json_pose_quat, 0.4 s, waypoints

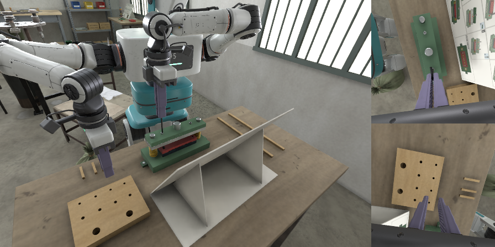R 409 -309 108, 0 -1 -100, -99 -17 0, 25. L 331 -110 205, 1 0 -100, 100 7 0, 4. Base. Camera 836 -284 539, -72 38 -58, 44 90 4
{"right": {"position": [0.409, -0.309, 0.108], "rotation": [0.002, 0.765, -0.644, 0.002], "gripper": 0.025}, "left": {"position": [0.331, -0.110, 0.205], "rotation": [0.002, 0.683, 0.730, 0.001], "gripper": 0.004}, "base": [0.000, 0.000, 0.000]}

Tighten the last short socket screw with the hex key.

{"right": {"position": [0.410, -0.309, 0.108]}, "left": {"position": [0.332, -0.110, 0.205], "rotation": [0.001, 0.746, 0.666, -0.001], "gripper": 0.000}}
